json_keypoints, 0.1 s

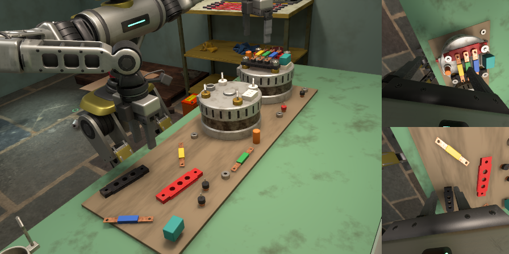R 377 -279 928, 0 1 -100, 100 -5 0, 41. L 390 270 1032, 0 0 -100, 87 -48 0, 110. Base. Camera 890 -689 1338, -56 64 -52, 79 61 -10
{"right": {"points": [377.2, -279.7, 1048.0, 346.3, -277.4, 928.1, 407.3, -280.7, 927.9]}, "left": {"points": [390.1, 270.3, 1151.9, 447.0, 238.5, 1032.1, 333.3, 301.4, 1031.8]}, "base": [0.0, 0.0, 0.000]}

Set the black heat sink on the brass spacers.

{"right": {"points": [372.8, -326.2, 1026.2, 340.7, -321.6, 906.3, 404.3, -329.4, 906.1]}, "left": {"points": [390.0, 270.2, 1152.0, 447.0, 238.5, 1032.1, 333.3, 301.4, 1031.9]}}
